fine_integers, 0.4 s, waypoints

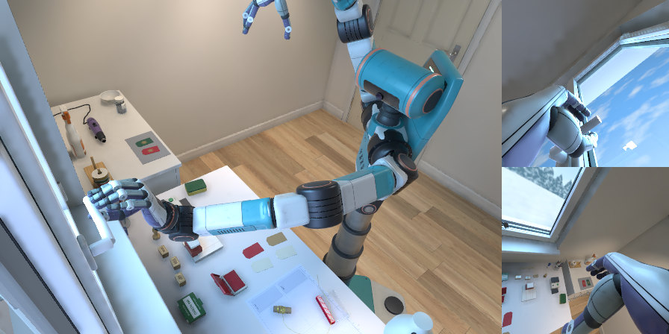R 448 59 1620, 0 0 -100, 100 0 0, 93, tips 15 -10 122, 21 103 119, 4 105 123, -13 105 119, -28 101 98. L 689 603 1467, 69 68 25, 18 18 -97, 30, tips 15 -25 122, 21 -70 123, 4 -70 123, -12 -70 120, -28 -73 107. Camera 366 976 1947, 8 -74 -66, -99 -15 5
44769,5940,162038,-22205,-22219,10,9310,1482,-971,12204,2128,10338,11906,393,10506,12291,-1256,10536,11947,-2838,10149,9843,68874,60279,146688,-12413,5207,-6748,3043,1497,-2481,12168,2114,-6998,12294,418,-7050,12286,-1238,-6995,11971,-2794,-7329,10743

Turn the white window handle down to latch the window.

44754,5931,162041,-22205,-22219,11,9310,1481,-970,12205,2128,10337,11907,393,10506,12291,-1256,10535,11947,-2838,10148,9843,69298,60739,146727,-12438,5208,-6732,1608,1516,-3234,12208,2112,-6099,12201,420,-6164,12286,-1237,-6001,11970,-2707,-6271,10752
